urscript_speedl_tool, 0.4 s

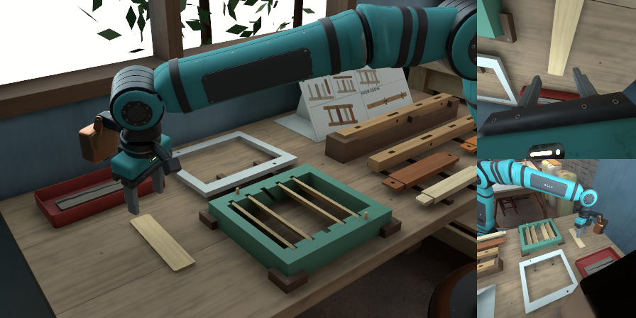R -185 491 788, -8 97 21, -53 14 -84, 60. Camera 575, -1 46 89, 100 2 0

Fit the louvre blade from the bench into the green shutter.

speedl(in_tool([0.084, 0.023, -0.003, -0.17, 0.34, 0.63]), a=5)
rq_move(102)
